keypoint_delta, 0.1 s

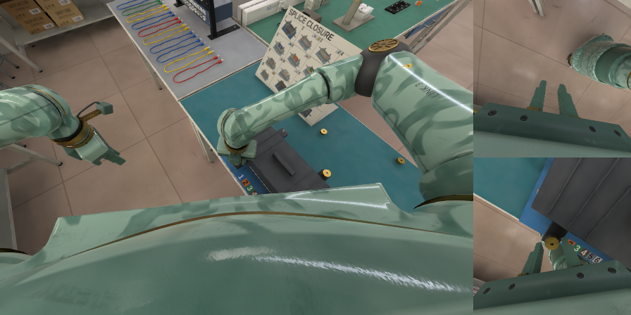R 1 516 216, 0 100 1, 99 0 -16, 36. L -357 431 190, 1 100 1, 72 0 -69, 24. Base. Camera 615, 0 92 40, 100 0 0

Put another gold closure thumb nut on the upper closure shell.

R503470501499500498499499499 L500500500 B500500500
